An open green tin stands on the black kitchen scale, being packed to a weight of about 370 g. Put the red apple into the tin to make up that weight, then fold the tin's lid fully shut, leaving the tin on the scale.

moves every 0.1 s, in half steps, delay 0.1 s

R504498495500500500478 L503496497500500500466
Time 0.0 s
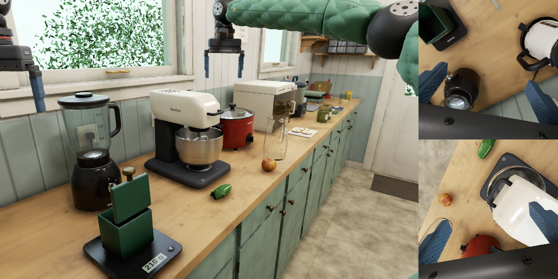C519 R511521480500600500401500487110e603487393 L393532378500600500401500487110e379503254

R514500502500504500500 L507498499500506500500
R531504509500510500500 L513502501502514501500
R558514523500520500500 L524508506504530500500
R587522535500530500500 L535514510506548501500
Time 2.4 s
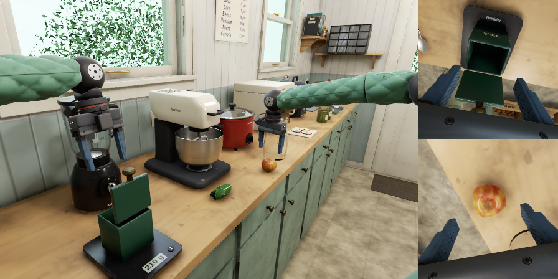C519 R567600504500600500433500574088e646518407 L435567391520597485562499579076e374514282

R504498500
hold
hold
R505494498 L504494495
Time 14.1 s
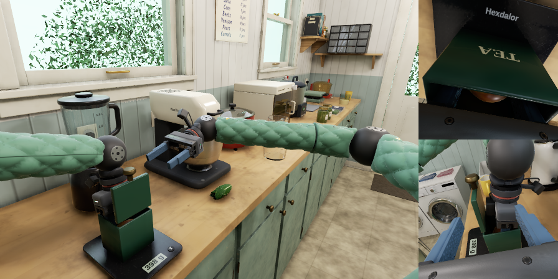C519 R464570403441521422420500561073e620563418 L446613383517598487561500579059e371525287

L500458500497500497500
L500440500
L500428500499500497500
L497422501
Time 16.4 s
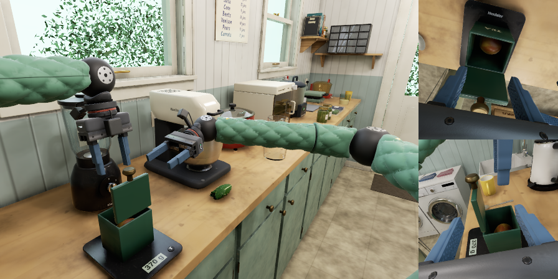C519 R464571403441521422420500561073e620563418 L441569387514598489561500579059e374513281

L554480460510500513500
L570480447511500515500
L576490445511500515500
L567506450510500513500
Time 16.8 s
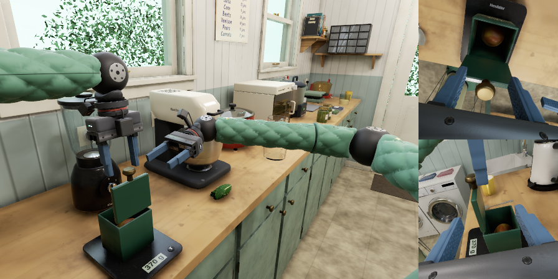C519 R464570403441521422420500561073e620563418 L450566380506600495561500579059e375510278

L541530470506500507500
L513546490
L482542512500500500500
L462526527
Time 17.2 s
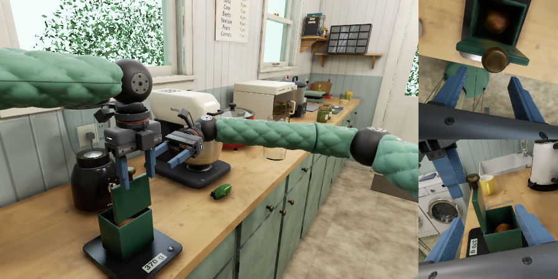C519 R464571403441521422420500561073e620563418 L458573374500600500561500579059e376509278

L453518534
L452520536e490524518
L455530535
L459542530
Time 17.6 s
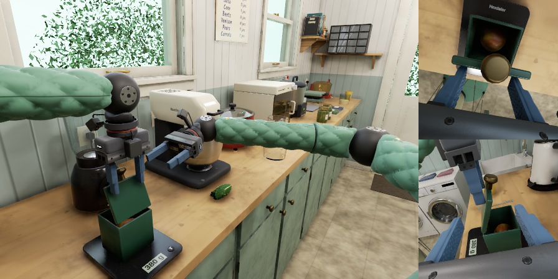C519 R464570403441521422420500561073e620563418 L448578381500600500561500579059e374513279

L469552522
L478554515
L488550508
L494540504
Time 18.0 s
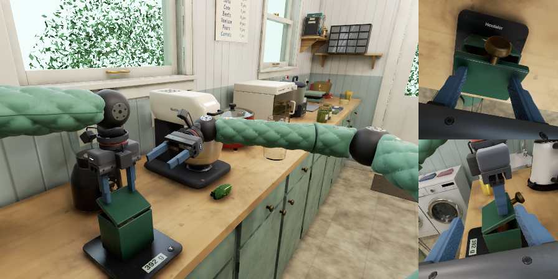C519 R464571403441521422420500561073e620563418 L442587386500600499561500579059e373517281

L500528500
L503518499
L503512499
hold
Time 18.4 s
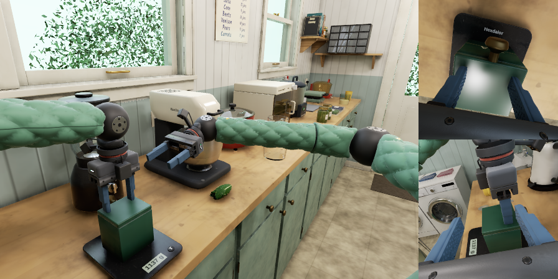C519 R464570403441521422420500561073e620563418 L441593386500600500561500579059e373518282

hold
L501506498
L501488498
L501462498
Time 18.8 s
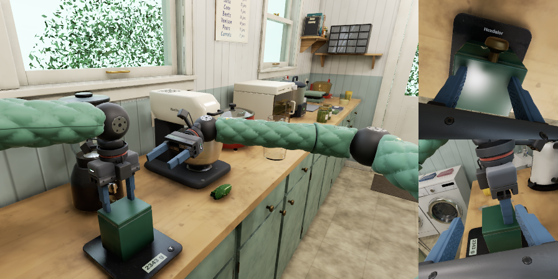C519 R464571403441521422420500561073e620563418 L441593386500600500561500579059e373518282

L499426502498500499500
L494398504497500497500e507478499
L482394512495500491500
L472408519492500488500
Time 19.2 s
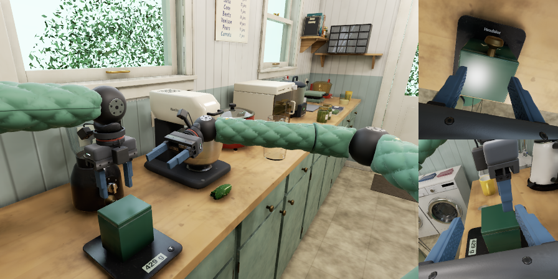C519 R463571403441521422420500561073e620563418 L440581388501600499561500579059e374515280

L474430521493500491500
L483456514494500493500
L493478506
hold
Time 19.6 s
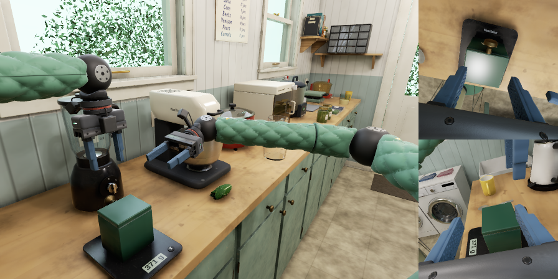C519 R464571403441521422420500561073e620563418 L435567392508599494561500579059e375512281

hold
hold
hold
hold
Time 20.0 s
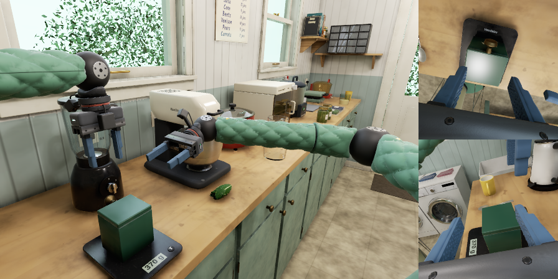C519 R464570403441521422420500561073e620563418 L434566392509599494561500579059e375512281

L501498498
L501498498
L503498499
hold
hold
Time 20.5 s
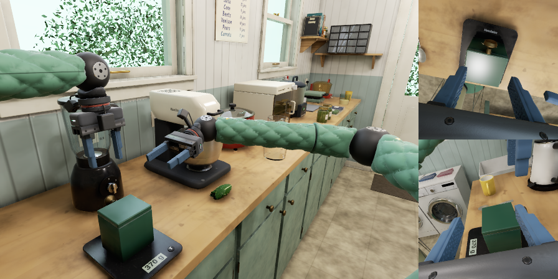C519 R464571403441521422420500561073e620563418 L434566392509599493561500579059e375512281

hold
hold
hold
hold
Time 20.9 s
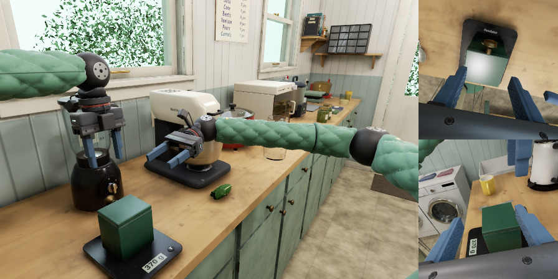C519 R464571403441521422420500561073e620563418 L434566392509599493561500579059e375512281

hold
hold
hold
hold
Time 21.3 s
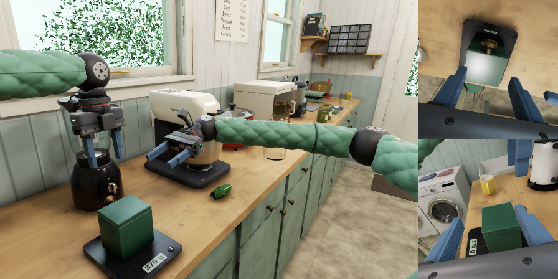C519 R464571403441521422420500561073e620563418 L434566392509599494561500579059e375512281

done
